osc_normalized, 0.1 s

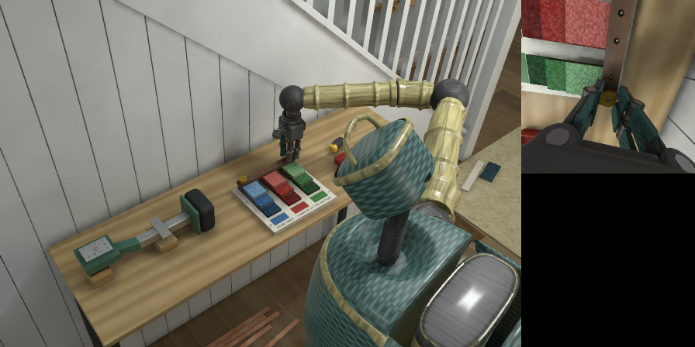R 669 -418 78, 0 0 -100, 95 -30 0, 25. Camera -238 686 1289, 51 -53 -68, -72 -69 1

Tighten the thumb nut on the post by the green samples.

[0.000, 0.000, 0.000, 0.000, 0.000, 0.000, 0.35]
